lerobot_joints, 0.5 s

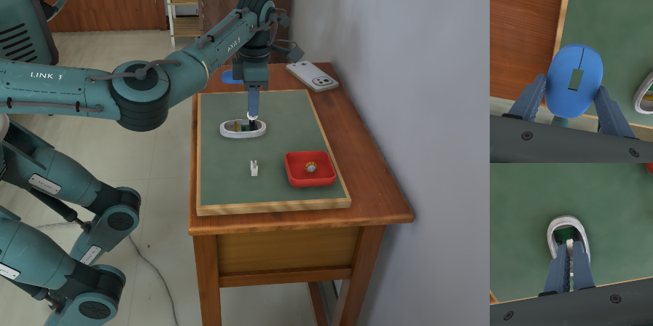R joints 78 -2 -71 57 70 -100 53, 540 31 84, -1 0 -100, 3 -100 0, 6. L joints 87 33 -87 76 -87 97 -134, 524 189 92, -14 0 -99, 4 -100 0, 59. Torso joints 266. Base. Camera 485 -769 570, 4 78 -62, 100 -4 0
{"right_j1.pos": 78.3, "right_j2.pos": -1.5, "right_j3.pos": -70.9, "right_j4.pos": 57.0, "right_j5.pos": 69.6, "right_j6.pos": -99.5, "right_j7.pos": 52.9, "right_grip.pos": 5, "left_j1.pos": 87.2, "left_j2.pos": 32.9, "left_j3.pos": -87.1, "left_j4.pos": 76.4, "left_j5.pos": -87.1, "left_j6.pos": 96.6, "left_j7.pos": -134.2, "left_grip.pos": 53, "t1.pos": 266.1, "forward.pos": 0.0, "left.pos": 0.0, "turn_left.pos": 0.0}

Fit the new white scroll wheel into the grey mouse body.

{"right_j1.pos": 78.4, "right_j2.pos": -2.9, "right_j3.pos": -71.1, "right_j4.pos": 55.2, "right_j5.pos": 69.3, "right_j6.pos": -98.7, "right_j7.pos": 52.6, "right_grip.pos": 5, "left_j1.pos": 87.3, "left_j2.pos": 32.9, "left_j3.pos": -87.0, "left_j4.pos": 76.4, "left_j5.pos": -87.1, "left_j6.pos": 96.6, "left_j7.pos": -134.2, "left_grip.pos": 43, "t1.pos": 265.7, "forward.pos": -0.1, "left.pos": 0.0, "turn_left.pos": 0.0}
